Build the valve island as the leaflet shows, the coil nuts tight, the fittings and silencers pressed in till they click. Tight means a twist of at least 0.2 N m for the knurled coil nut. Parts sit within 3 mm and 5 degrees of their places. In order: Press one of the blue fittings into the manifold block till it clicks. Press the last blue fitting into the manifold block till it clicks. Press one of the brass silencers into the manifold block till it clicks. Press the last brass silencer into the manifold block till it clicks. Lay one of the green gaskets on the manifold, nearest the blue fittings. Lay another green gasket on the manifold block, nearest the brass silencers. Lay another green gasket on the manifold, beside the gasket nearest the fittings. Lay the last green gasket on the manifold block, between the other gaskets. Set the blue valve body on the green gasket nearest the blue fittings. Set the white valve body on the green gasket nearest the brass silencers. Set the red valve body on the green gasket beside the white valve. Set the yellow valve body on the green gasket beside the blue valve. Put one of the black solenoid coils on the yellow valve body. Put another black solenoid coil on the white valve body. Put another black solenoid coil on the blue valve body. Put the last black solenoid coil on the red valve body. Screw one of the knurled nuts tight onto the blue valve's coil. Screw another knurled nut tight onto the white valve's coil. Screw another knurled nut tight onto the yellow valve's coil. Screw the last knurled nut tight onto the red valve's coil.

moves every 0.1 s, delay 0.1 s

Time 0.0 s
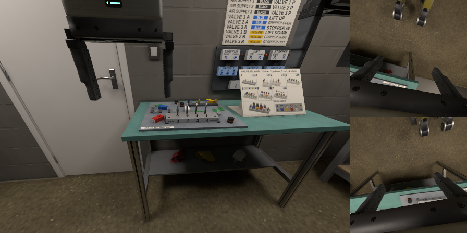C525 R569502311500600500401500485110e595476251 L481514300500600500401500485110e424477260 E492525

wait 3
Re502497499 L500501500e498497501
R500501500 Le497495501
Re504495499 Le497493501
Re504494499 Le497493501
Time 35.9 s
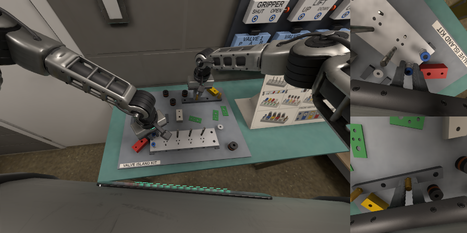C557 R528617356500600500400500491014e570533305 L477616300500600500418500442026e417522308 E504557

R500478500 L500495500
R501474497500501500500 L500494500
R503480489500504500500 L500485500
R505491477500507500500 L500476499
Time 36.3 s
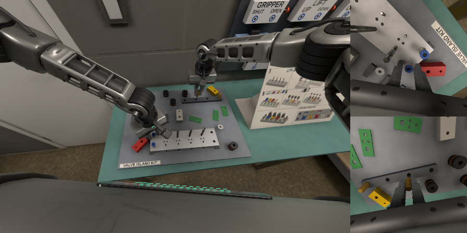C557 R528608354500600500400500494014e574527304 L477612300500600500418500442026e416520308 E504557

R509498461500511500500 L499468500500502500500
R512501448500515500500 L498464501500505500500e491474492
R513501441499518500500 L495467503500511500500
R514501439499518500500 L492473505500517500500
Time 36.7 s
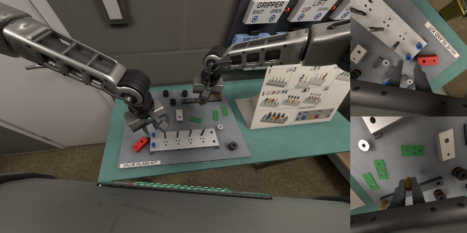C557 R533608333500600501401500515014e588521299 L476598301500600501414501450026e412510304 E504557

R514502440499518500500e528487483 L489483506499522501500
R513502443499517500500 L489492507500524500500
R510502455499513500500 L491498507500521500500
R506501470500509500500 L493502505500517501500
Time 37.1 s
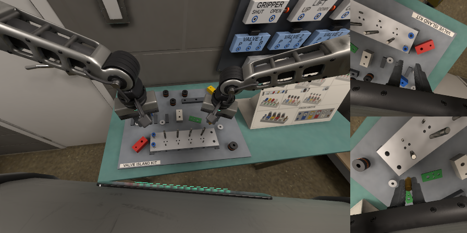C557 R539608309500600500407500538014e598517292 L472593303501600500402501480026e406508300 E504557

R503501485500505500500 L495503503500511501500
R502502495 L497503501500505500500
L499503500
L500502500
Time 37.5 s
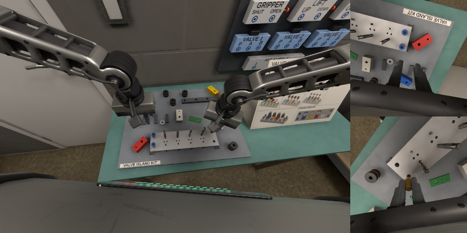C557 R539609305500600501409500542014e600517291 L470594304500600500400500491026e405509300 E504557

hold
hold
R499503500
R500506501
R500507501
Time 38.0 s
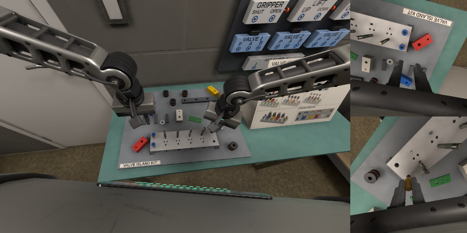C557 R539610305500600500409500542014e600517291 L470594304500600500400500491026e405509300 E504557

R500507500
R500507500
R500508500
R500508500
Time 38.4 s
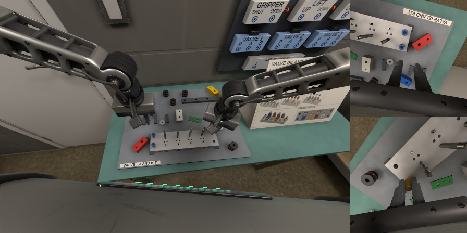C557 R539613306500600500409500542014e599519292 L470594304500600500400500491026e405509300 E504557

R500507500e501508500
R500506500e502511499
R500509500e503511499
R500511500e501510500
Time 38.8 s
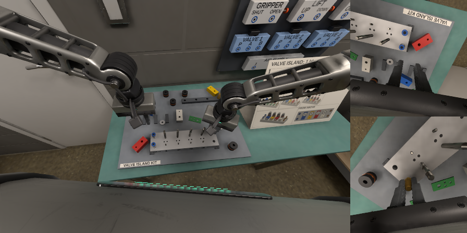C557 R539615306500600501409500542014e600523292 L471594304500600500400500491026e405509300 E504557

R500513500
hold
R500512500
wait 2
R500505500
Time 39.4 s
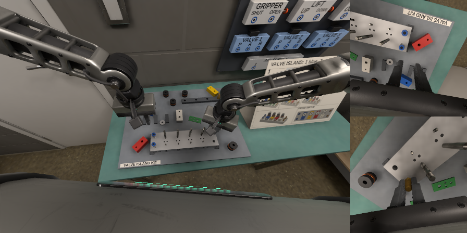C557 R539615306500600501409500542014e600524292 L471594304500600500400500491026e405509301 E504557

R500499500
R500497500
hold
hold
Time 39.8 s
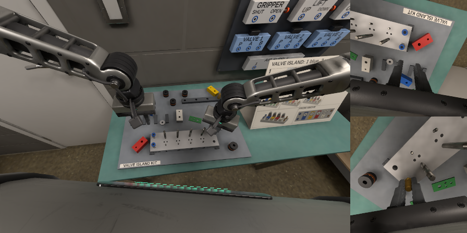C557 R539615305500600500409500542014e600524291 L470594304500600500400500490026e405509300 E504557

hold
R500497500500500500510
hold
hold
hold
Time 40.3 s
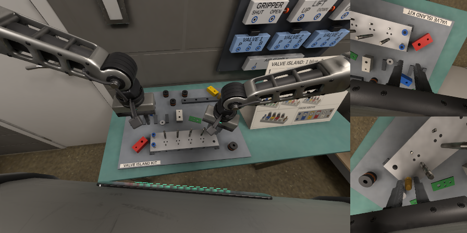C557 R539614306500600500409500542024e600523291 L470594304500600500400500490026e405509300 E504557

R500499500
R500492500
R500484500
R500482501500501500500
R501484504500504500500 L501500500
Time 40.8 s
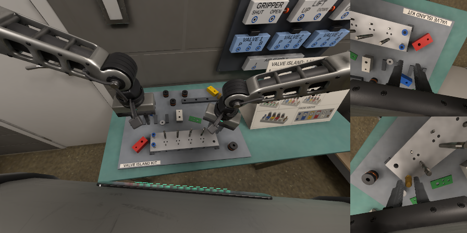C557 R540611306500600500409500542024e601522290 L470594304500600500400500490026e405509300 E504557

R505491515499513500500 L504502502500498500500
R510498529500525500506 L511504505500493500518
R517502544500538500500 L526508511500484500500
R522503556500548500500e495504505 L541513516500475500500e543507522
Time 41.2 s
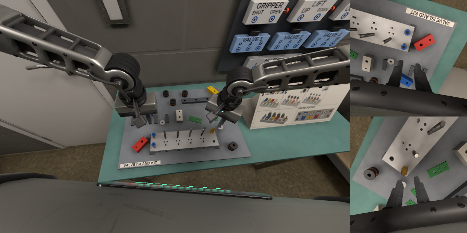C557 R542606312500600500420500560030e602520289 L473595305500600500401500486031e408509302 E504557

R524503562500553500500e489505509 L552517521500468500500e553510523
R523504563500553500500e485508512 L557519524500464500500e558517520
R522504561501552500500 L559519524500463499500e559522515
R521504557501549499500 L559519524500463499500e558523509
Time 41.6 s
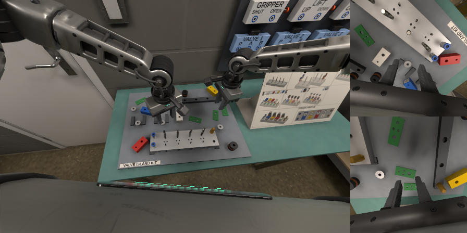C557 R551608338500600499484501599030e598522293 L494602313499600500417499444044e430514311 E504557

R515504543501537499500 L557520523501464499500e555524503
R509504527501523500500 L551520521501467499500e550523498
R504502513501511500500 L537517515501476499500
L522514510501486500500
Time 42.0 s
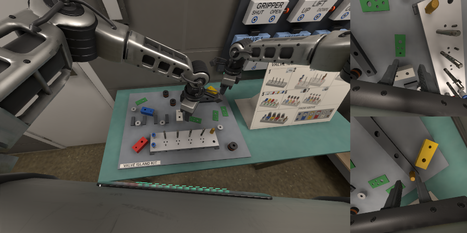C557 R558609357500600499540501592030e589527298 L518611323500600499458499409044e454525313 E504557

R500500500 L510510505501493500500
R500501500 L503506502
hold
hold
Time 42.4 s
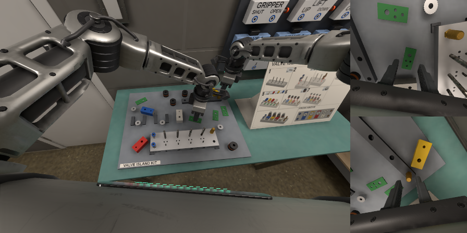C557 R559609358500600500542500591030e589528298 L524615326499600500471500404044e461529312 E504557

hold
R500502500500500500494 L499501501
R500504500 L499504500
R500509500 L500510500
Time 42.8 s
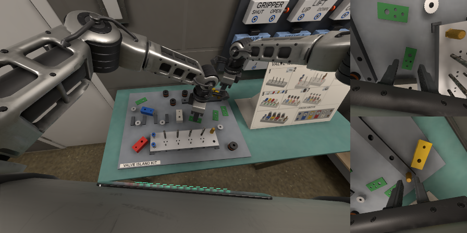C557 R559610358500600500542500591024e589528298 L524616326500600500471500404044e461529312 E504557

R500514500 L500515500
R501517500 L500517500
R501516501 L500516500
R500511500 L500512500
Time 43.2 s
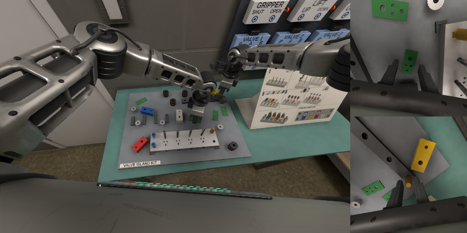C557 R559617358500600500542500591024e587532299 L524623326500600500471500404044e462534311 E504557

R499506500 L500506500
L500502500
hold
hold
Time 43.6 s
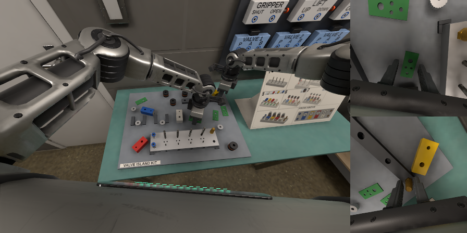C557 R559618358500600500542500591024e587533299 L524624326500600500471500404044e462535311 E504557

R501500500500500500476 L500501500500500499460
L500501500500500499460
R500500500 L500502500500500500460
L500502500500500501490
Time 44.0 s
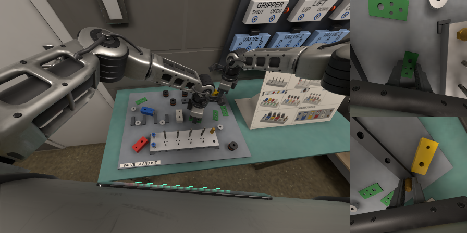C557 R559618358500600500542500591016e587533299 L524624326501600500471500404027e462535311 E504557

L500501500500500500490
L500502500500500500490
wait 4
L499497500
R500499500 L498490499500499500500
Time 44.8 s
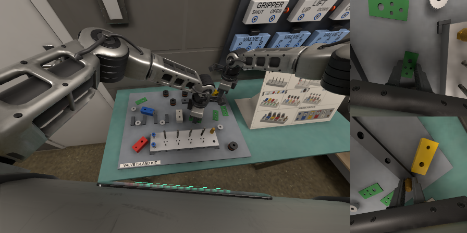C557 R559618358500600500542500591016e587533299 L524624326500600500471500404027e462535311 E504557

R500493500 L494476497500495500500
R500485500 L485465494500490500500
R500471499500499500500 L470460488500481500500
R498462496500497500500 L456459483499472500500
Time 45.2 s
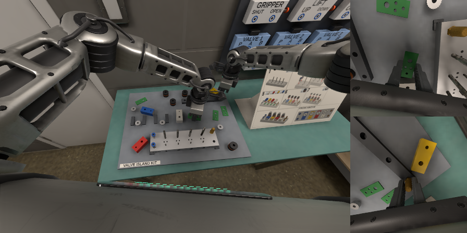C557 R559615358500600500542500591016e587531299 L521615324500600500478501402027e457528312 E504557

R495467484500489500500 L447459479499466500500
R492479471499480500500 L443461477499464501500e445460490
R488491458499470500500 L442472476499463501500e446467485
R485498447499462500500 L442484476499462501500
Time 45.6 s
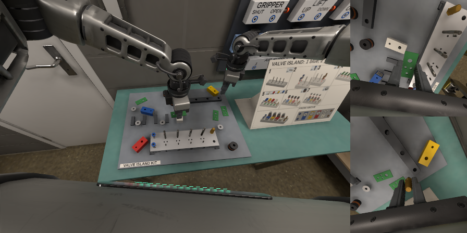C557 R556601349500600500521500598016e597521293 L496595315501600501532501405027e428507309 E504557

R483500442499459500500 L445494478499464500500
R482500441499458500500e516491486 L451501480499468500500
R482500440499458500500e510492490 L465504485499477501500
R482500440499458500500e508495492 L479504492499486501500
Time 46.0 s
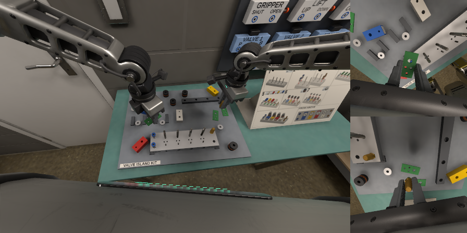C557 R550601327501600501467500594016e603518288 L476593306501600500571499429027e412504302 E504557

R483501442499459500500e506497495 L490503497500493501500
R484501447499462500500e501499499
R488501460499471500500e497499502
R492503474499481500500
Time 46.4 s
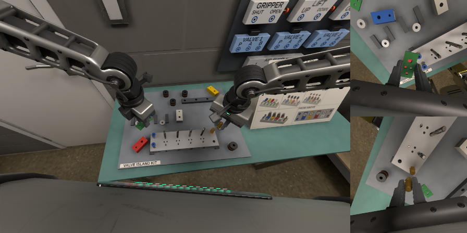C557 R542601302500600501419500558016e606517286 L470594304500600500580500439027e407505300 E504557

R496511487499490500500 L500500500
R499519495
R500518499
R500512500
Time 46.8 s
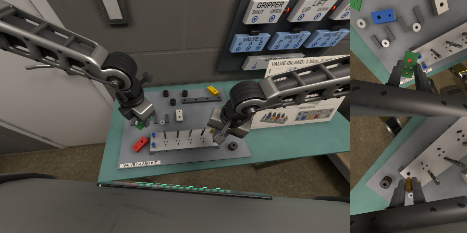C557 R540607295501600500409501542016e604520288 L470594304500600500580500439027e407505300 E504557

R500506500
hold
hold
hold
R500502500
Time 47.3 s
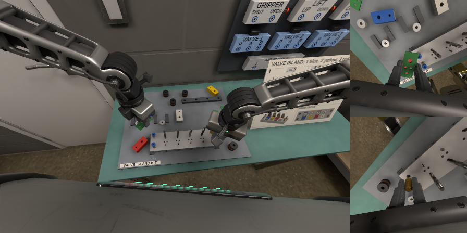C557 R540609295501600500409501542016e604521288 L470594304500600500580500439027e407505300 E504557

R500504500
R500506500
R500507500
R500508500
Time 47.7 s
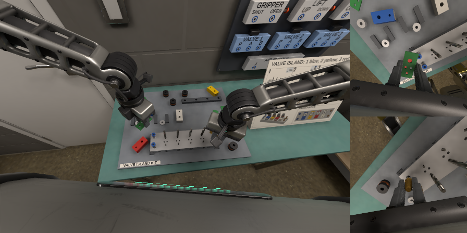C557 R540611295501600500409501542016e603522289 L470594304500600500580500439027e407505300 E504557

R500508500
R500508500500500501500
R499507500
R499506500
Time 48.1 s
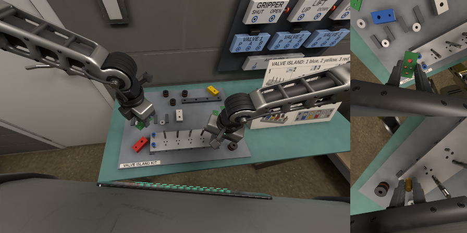C557 R540615295500600500409500542016e603525289 L470594304500600500580500439027e407505300 E504557

R499507499
R499509499
R500511499
R499511499
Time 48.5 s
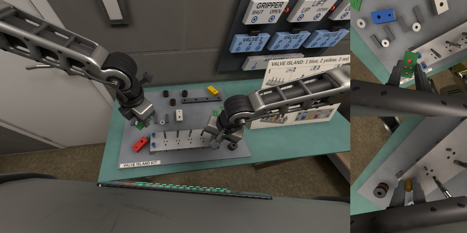C557 R540615295500600500409500542016e603525289 L470594304500600500580500439027e407505300 E504557

hold
hold
hold
R499503499
R499498499
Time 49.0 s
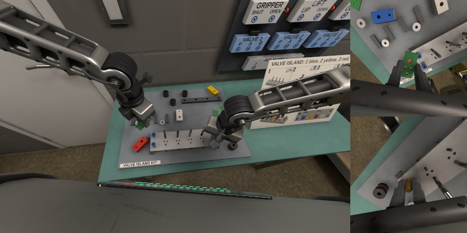C557 R540616295500600500409500542016e603526289 L470594304500600500580500439027e407505300 E504557

R499497499
hold
hold
hold
R499497500500500500510 L501501499500499500500
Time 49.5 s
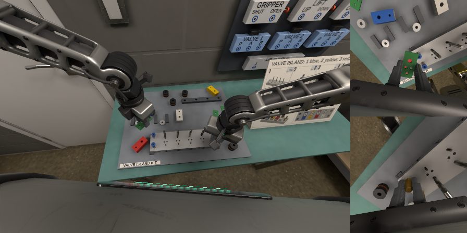C557 R540616295500600500409500543016e603525289 L470594304500600500580500439027e407505300 E504557

R499495500500500500507 L503501498500496500500
R500488500 L509501496500490500500
R501484500e501487498 L515502493500484500500
R501481501 L521503491500477500500
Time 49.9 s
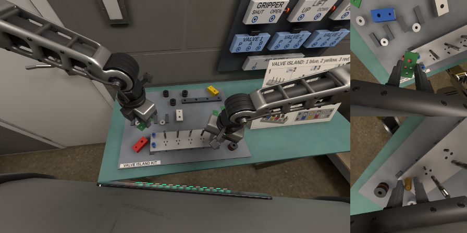C557 R540613295500600500409500543023e604524289 L472594303500600500584500446027e409505301 E504557

R501482503500499500500 L526503489500472499500e528498512
R504489513500497500500 L527503488500470499500
R508497526500495500515 L526503488499471500500
R513501543500492500500 L520504491499478500500
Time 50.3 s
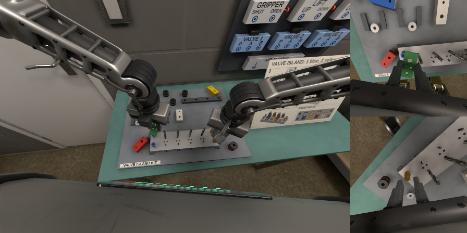C557 R541606298500600500409500541023e605519287 L483595299500600500598500482027e420504306 E504557

R516502556500489500500 L514504494500485500500
R517507559500488500500 L508503497500491499500
R516512555500488500500e488507511 L503503499500496499500
R512517541500491500500 L500503500
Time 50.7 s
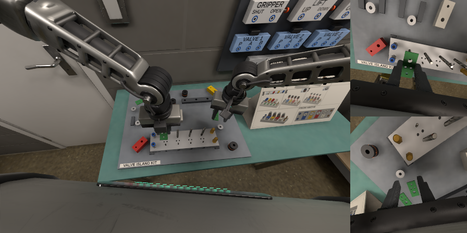C557 R547607319500600500404500527038e604520288 L489597296500600500600500507027e428506309 E504557

R507518526501494500500
R503514512 L500501499
R501507503 L500501500
R500503500
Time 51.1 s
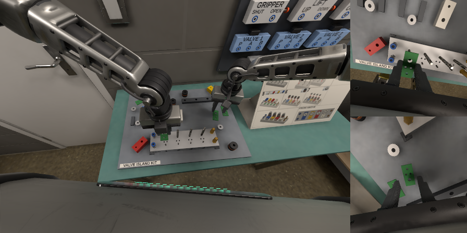C557 R551614332499600500402499517038e599524292 L489598295501600500600499508027e428507309 E504557

hold
hold
hold
R500501500 L500501499500500501500
R500504500 L500503499
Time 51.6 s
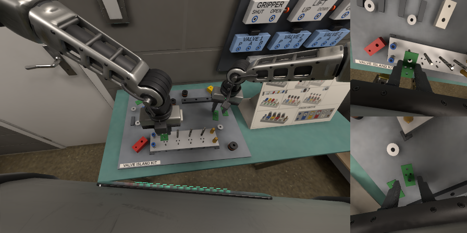C557 R551615332500600500402500517038e599524292 L489598296501600500600499508027e428507309 E504557

R500510500500501499500 L500505500
R500515500500503499500 L500506500
R500517500 L500509500
R500516500 L500512500
